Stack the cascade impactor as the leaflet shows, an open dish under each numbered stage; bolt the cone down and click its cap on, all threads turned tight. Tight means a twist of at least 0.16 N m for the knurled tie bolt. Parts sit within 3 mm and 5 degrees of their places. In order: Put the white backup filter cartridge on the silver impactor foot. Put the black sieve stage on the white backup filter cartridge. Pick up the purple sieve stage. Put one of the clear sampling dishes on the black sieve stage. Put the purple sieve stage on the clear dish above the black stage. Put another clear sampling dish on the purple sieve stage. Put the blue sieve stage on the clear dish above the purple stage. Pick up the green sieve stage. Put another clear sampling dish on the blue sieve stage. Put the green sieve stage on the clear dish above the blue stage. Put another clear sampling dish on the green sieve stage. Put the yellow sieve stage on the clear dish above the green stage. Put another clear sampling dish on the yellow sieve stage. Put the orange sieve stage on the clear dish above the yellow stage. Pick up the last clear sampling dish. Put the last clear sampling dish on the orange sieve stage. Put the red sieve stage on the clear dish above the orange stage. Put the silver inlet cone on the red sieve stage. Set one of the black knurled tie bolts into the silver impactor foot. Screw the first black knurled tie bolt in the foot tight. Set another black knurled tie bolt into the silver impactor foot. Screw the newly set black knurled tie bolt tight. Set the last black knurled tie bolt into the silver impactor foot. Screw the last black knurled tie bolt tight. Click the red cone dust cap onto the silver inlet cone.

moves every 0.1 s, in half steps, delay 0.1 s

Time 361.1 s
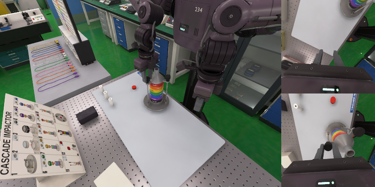C544 R501607385500600500582500558027e480515454 L547600333500600500552500585035e619519325

R499500504498610500500e503498497
R499500504498610500500
R499500504500610500500e493516496
R499500504500604500510
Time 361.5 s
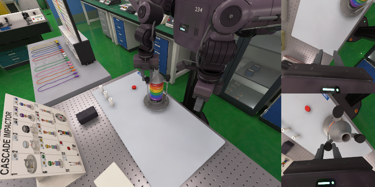C544 R501607385500600499598500478027e480515454 L547600333500600500552500585035e619519325

R499500504500572500508
R499500504500534500500
R501500502500512500500
hold
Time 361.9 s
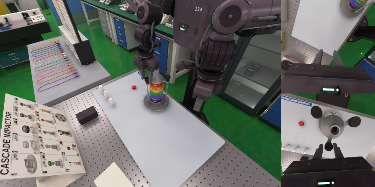C544 R501607385500600500578500438035e478519454 L547600333500600500552500585035e619519325

hold
hold
hold
hold
R501498504498456500500
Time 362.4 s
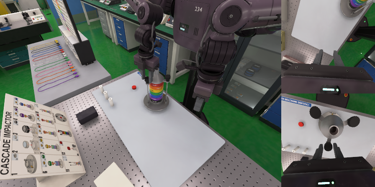C544 R501607385500600500578500437035e478519453 L547600333500600500552500585035e619519325

R501498504500412500500e510478502
R501498502500398500500
R501498502500398500500e517474496
R500498502500398500500
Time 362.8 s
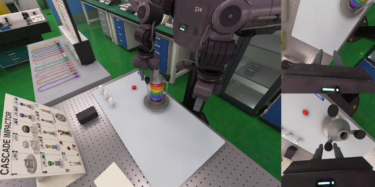C544 R501607385500600500599500484035e480515454 L547600333500600500552500585035e619519325

R499498504500398502500
R501500504500398502500e517476496
R501500504500396500500
R501498502500396500500
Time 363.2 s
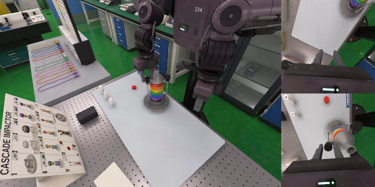C544 R501607385500600500581501558035e484509453 L547600333500600500552500585035e619519325

R501498502500398500500e522474495
R500498502500398500500
R501498504500396502500
R501498504500396500500e526476494
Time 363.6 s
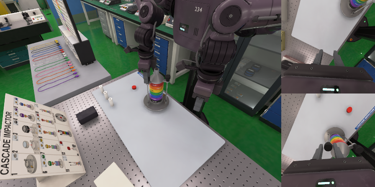C544 R501607385500600500517500599035e488504453 L547600333500600500552500585035e619519325

R501498504500398500500
R500498502500398500500
R500500502500398500500e529478493
R501498502498398500500
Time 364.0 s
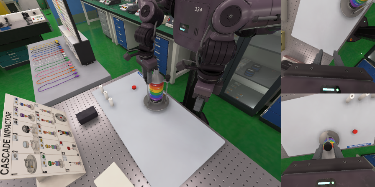C544 R501607385500600500442500581035e494498452 L547600333500600500552500585035e619519325

R501498504498396500500
R501498504500396500500
R499498504500398502500
R500500502500398502500e514494493
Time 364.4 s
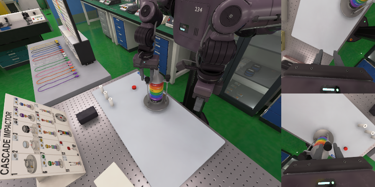C544 R501607385500600500401500516035e500494451 L547600333500600500552500585035e619519325

R501500502500398500500e501502496
R501498502500398500500e499504496
R499498504500398500500e501502496
R500498502500396500500e499502496
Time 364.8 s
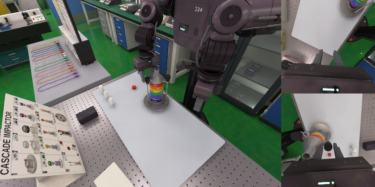C544 R501607385500600500418500443035e502493451 L547600333500600500552500585035e619519325

R501498502500396500500e495506497
R501500502500398500500e501502496
R501500504500404500465e501502496
R501498504500432502500
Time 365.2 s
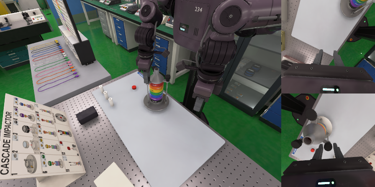C544 R501607385500600500483500401035e502493451 L547600333500600500552500585035e619519325

R501498502500466500500
R500498502500488500500
R500498502500496500500
hold
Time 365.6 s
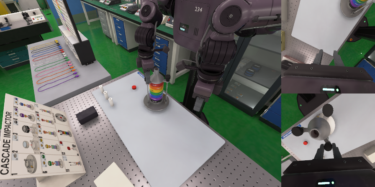C544 R501607385500600500516500401027e503492451 L547600333500600500552500585035e619519325

hold
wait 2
R501500504500544500500
R501500504500588500500
R501500504500602500500
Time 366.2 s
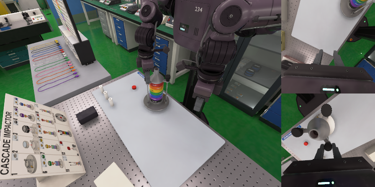C544 R501607385500600500503500400026e502493451 L547600333500600500552500585035e619519325

R501500504498602500500
R501500504498602500500
R499500504500602500500
R500500502500604500500
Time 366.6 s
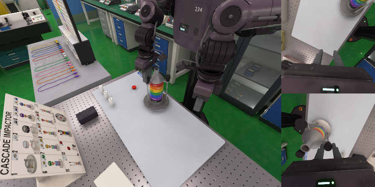C544 R501607385500600500432500426026e494498452 L547600333500600500552500585035e619519325

R500500502498604500500
R500500502498602500500e477524501
R499498504500602500500
R499498504500602500500
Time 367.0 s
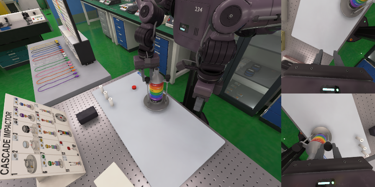C544 R501607385500600500400500496026e488503453 L547600333500600500552500585035e619519325

R499498504498604500500
R499498504498604500500
R500498502500602500500e486524497
R500498502500602500500
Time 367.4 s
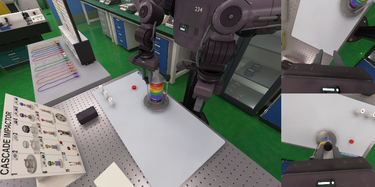C544 R501607385500600500426500567026e483509454 L547600333500600500552500585035e619519325

R499498504498604500500
R499498504498604500500e488522499
R499498504500604500500e497508497
R499498504498602500500e499506496
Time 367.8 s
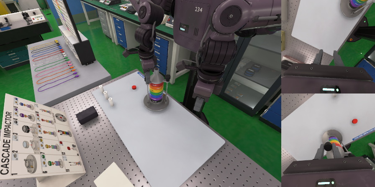C544 R501607385500600500495500600026e481514454 L547600333500600500552500585035e619519325

R499498504498602500500e500500500
R499498504498604500500e503498497
R499498504500604500500e501504496
R499498504500602500500e503500497
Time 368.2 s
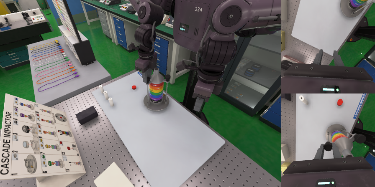C544 R501607385500600500567500574026e480515454 L547600333500600500552500585035e619519325

R499498504498602500500e503500497
R499498504498602500500e503496497
R499498504500600500500
R499498504500586500500
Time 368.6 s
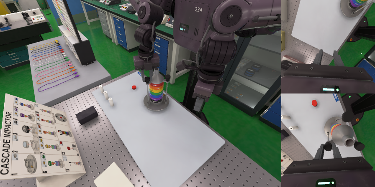C544 R501607385500600500600500506026e480515454 L547600333500600500552500585035e619519325

R499498504500568500500e497512497
R500498502500554500500
R500498502500544500500e503496497
R500500502498534500500e507488498
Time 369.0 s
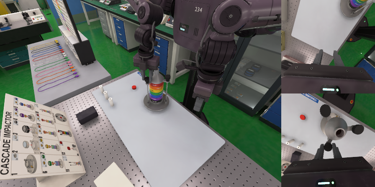C544 R501607385500600500589500455027e479517453 L547600333500600500552500585035e619519325

R499500504500524502510
R499500504500516502508
R499500504500510500500
hold
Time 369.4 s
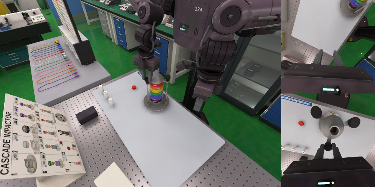C544 R501607385500600500579500439027e480516453 L547600333500600500552500585035e619519325

hold
hold
R503498503
hold
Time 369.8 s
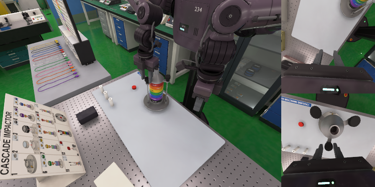C544 R501608385500600500578500437035e480516454 L547600333500600500552500585035e619519325

hold
hold
R501474504500498500511
R498450508500492500500
R489454526498480500500e501470531
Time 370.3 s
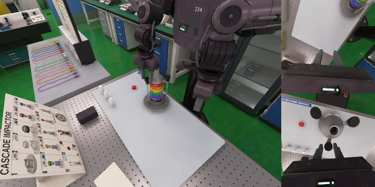C544 R501606385500600500578500438035e480515454 L547600333500600500552500585035e619519325

R478476550500470500500
R465504568500466500500
R459526576500466500500
R457538582500464500500
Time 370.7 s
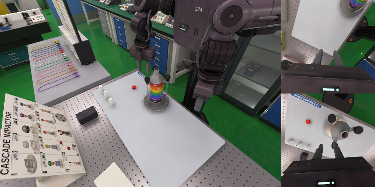C544 R496600394500600499589500454035e478511464 L547600333500600500552500585035e619519325

R457540582500464500500e481510569
R460538581500466500500
R460538579500466500500
R461548575500464502500
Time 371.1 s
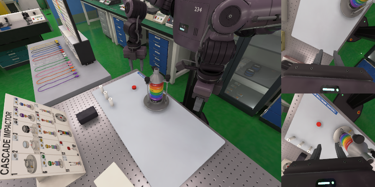C544 R487609412500600499598500480046e473513481 L547600333500600500552500585035e620519325

R465560570501464502500
R472574557502468500500e489528528
R479586542500470500500e484546517
R488592526500474502500e479566503
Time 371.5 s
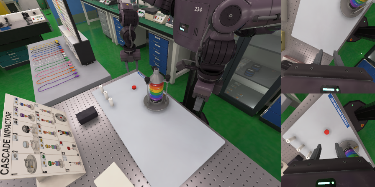C544 R479622426500600500600500506046e470519492 L547600333500600500552500585035e620519325

R495594511500478500500e478578497
R499584504500484500500e483580496
R500568502500488502500e488560489
R501548502500492502500e494536490
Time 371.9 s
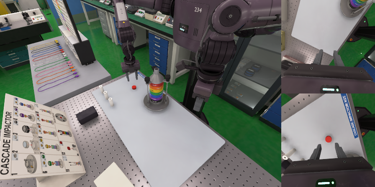C544 R477642429500600500597500523046e466535492 L547600333500600500552500585035e620520325

R501530502500494502500e497518487
R501514502e499510496
R500502500e499502496
hold
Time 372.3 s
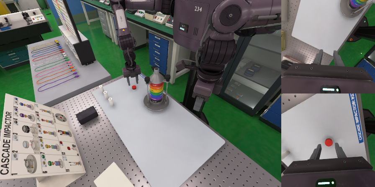C544 R477650429499600500596501528046e465540491 L547600333500600500552500585035e620519325

hold
hold
hold
R502498500
R502498499
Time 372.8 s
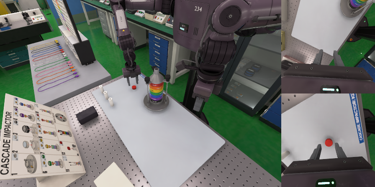C544 R477650429499600500596501527046e465540491 L547600333500600500552500585035e619519325

hold
hold
hold
R502514500
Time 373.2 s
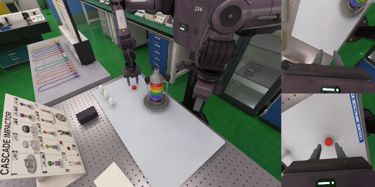C544 R477650429499600500596501527046e465540490 L547600333500600500552500585035e619519325

R502530500
R502532500
R502524500e499522496
R502518500e498526500
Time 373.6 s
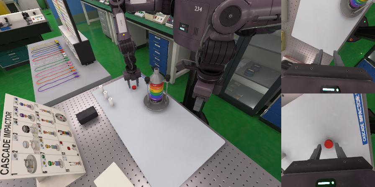C544 R477656429499600500596501528046e465543488 L547600333500600500552500585035e619519325

R501512502498500500460e499520506
R501506502500500500460e500514502
R501502502500500500460e500508498
R500502500
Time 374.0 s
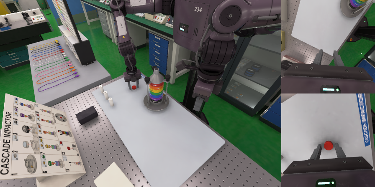C544 R477658429499600500596501527037e465548489 L547600333500600500552500585035e620519325

R500500500500500500469
hold
hold
hold
R501500502
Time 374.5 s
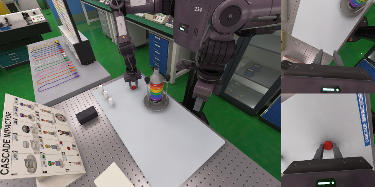C544 R477658428500600500596500527030e465548489 L547600333500600500552500585035e619519325

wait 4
R501502502
hold
hold
R501476502500498500500
R501448502500496500500
R501420502500494500500
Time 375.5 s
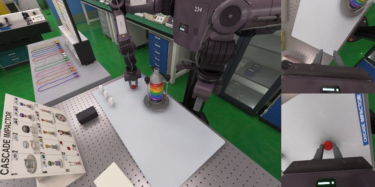C544 R477655428499600500596501529030e465547490 L547600333500600500552500585035e619519325

R503402503500490500500e505448520
R507396498500490500500e507444514
R512396493500490498500e509448506
R521400482500488498500e511440490
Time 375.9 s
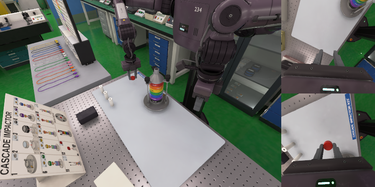C544 R478634428499600499594501535030e466537495 L547600333500600500552500585035e620519325

R529406474502488500500e512432474
R540412464502488500500e518428459
R550420457500486500500e522430454
R555426450500486500500e527432447
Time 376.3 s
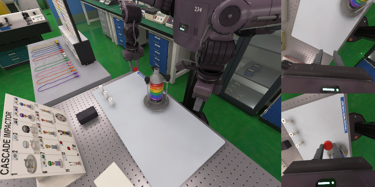C544 R485614421499600500590501543030e469522491 L547600333500600500552500585035e619519325

R558432448500486500500e533436442
R561438445500486500500e531450440
R564444441499486498500e530464437
R566452440500486498500
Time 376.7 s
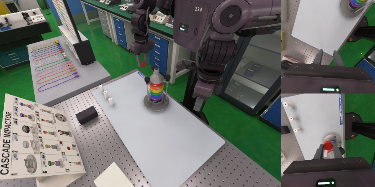C544 R498599409499600500585501553030e476508479 L547600333500600500552500585035e619519325

R564460441500488500500
R558470446498490500500
R547482458498490500500
R530500477
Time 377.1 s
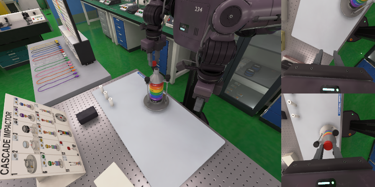C544 R512592396499600500580501560030e482503464 L547600333500600500552500585035e619519325

R514514491
R502514499
R500508502
R501502504500498500500
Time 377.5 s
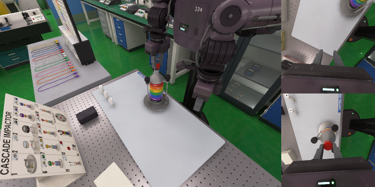C544 R514594393500600500579501562030e484504459 L547600333500600500552500585035e619519325

hold
hold
hold
R500500502
hold
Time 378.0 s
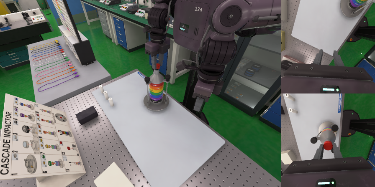C544 R515594393500600500578500562030e484504459 L547600333500600500552500585035e619519325

R499502504
R499506504
R501510502
R501512502e501502494
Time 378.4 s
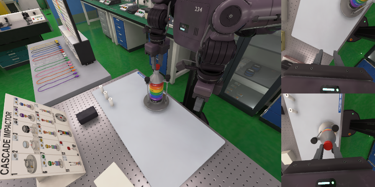C544 R514595393500600500578500562030e484505459 L547600333500600500552500585035e619519325

R501512502e501502496
R501512504e499506496
R501512504
R501510504
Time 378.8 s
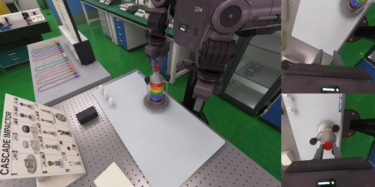C544 R514598393500600500578501562030e484506458 L547600333500600500552500585035e619519325

R501512504
hold
R501510504500500500500
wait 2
R501504504
R501498504
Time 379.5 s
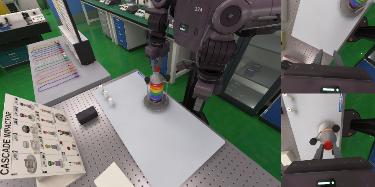C544 R514598393499600499578501562030e484506458 L547600333500600500552500585035e619519325

R501496504
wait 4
R501498502500500500517
R501500502
hold
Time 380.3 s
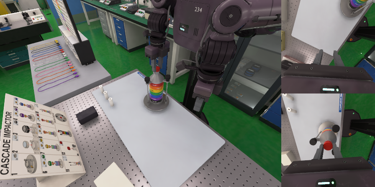C544 R514598393499600499578501562030e484506458 L547600333500600500552500585035e619519325

R501496504
R501476504
R498452508500500500524
R486436525e512460542
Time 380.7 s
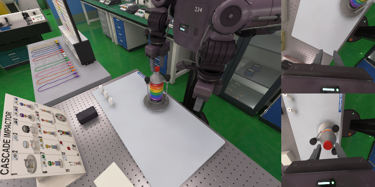C544 R514596393499600500578501562047e484505459 L547600333500600500552500585035e619519325

R473434545e515450565
R459452566e501470581
R450476580e485494587
R445490583e491494588
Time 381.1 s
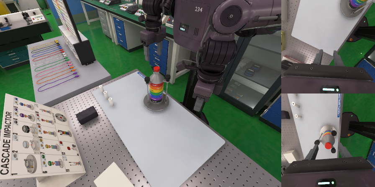C544 R509583402499600499578501562067e485497473 L547600333500600500552500585035e619519325

R448492578e504488585
R459492568e505496573
R467492558e502506558
R476494541e501508539
